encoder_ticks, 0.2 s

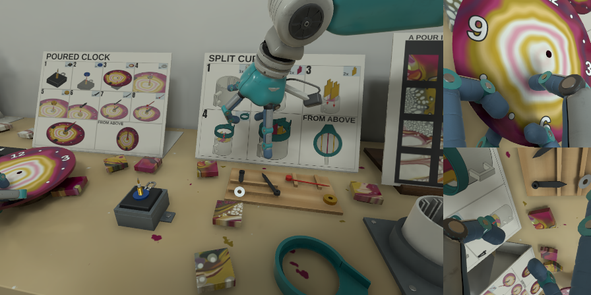R joints 51 73 -57 122 52 -74 -16, 477 -327 1000, 49 -6 -87, 16 99 2, 36, tips 0 -25 111, 92 0 112, 0 25 111, -92 0 112. L joints 31 -9 4 74 7 -55 162, 634 117 889, 70 -30 -65, 60 -24 76, 15, tips 0 25 122, 19 0 91, 0 -3 117, -19 0 91. Torso joints 529. Base. Head -34 27. Camera 153 -51 1153, 74 -49 -45, -55 -83 0
2625,2873,1394,3433,2638,1210,1861,36,0,-25,111,92,0,112,0,25,111,-92,0,112,2398,1951,2096,2894,2126,1422,3891,15,0,25,122,19,0,91,0,-3,117,-19,0,91,529,0,0,2048,1667,2355

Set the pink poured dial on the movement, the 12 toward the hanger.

2625,2874,1394,3434,2638,1210,1861,36,0,-25,111,96,0,108,0,24,111,-95,0,109,2398,1948,2096,2912,2122,1406,3894,1,0,25,122,20,0,91,0,12,104,-20,0,91,529,0,0,2048,1667,2355
